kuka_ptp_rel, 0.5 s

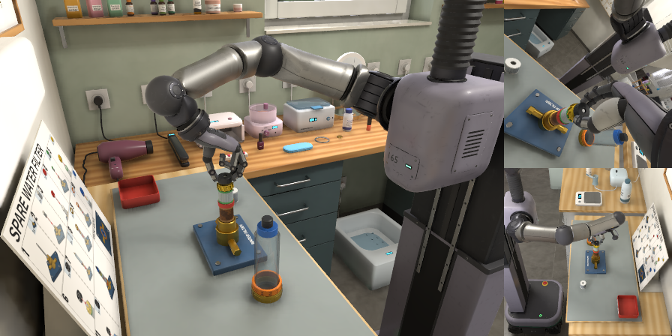R joints 113 30 63 72 -40 -109 -133, 464 -127 190, 0 0 -100, -99 15 0, 23, tips 13 22 104, 20 57 105, 6 58 105, -9 36 47. Torso joints 790. Base. Camera 652 501 533, -33 -83 -45, -93 37 -1

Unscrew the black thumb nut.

PTP_REL {A1 4.90, A2 11.52, A3 -4.28, A4 9.47, A5 8.44, A6 20.46, A7 30.85}
GRIP(40.0)
SET_thumb({thumb_x 0.2, thumb_y -12.4, thumb_z 0.3})
SET_index({index_x 0.6, index_y 12.1, index_z 0.3})
SET_middle({middle_x 0.1, middle_y 10.1, middle_z 0.2})
SET_ring({ring_x 0.3, ring_y -0.3, ring_z 3.3})
